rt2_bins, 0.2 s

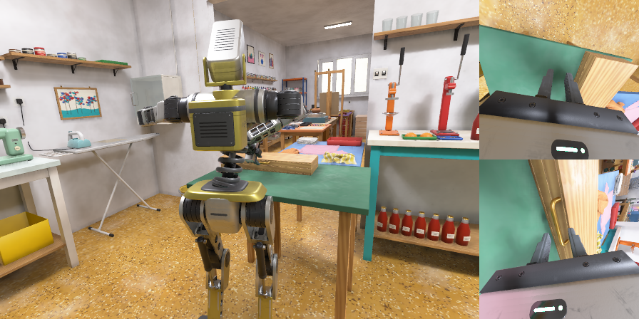R 435 -36 79, 76 -19 -63, 61 -15 78, 35. L 422 229 157, 20 -5 -98, 95 -23 21, 23. Base. Camera -855 -281 399, 94 26 -23, 25 -97 -5

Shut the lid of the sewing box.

0 116 129 140 130 137 129 140 128 128 128 128 128 128 202 128 128 128
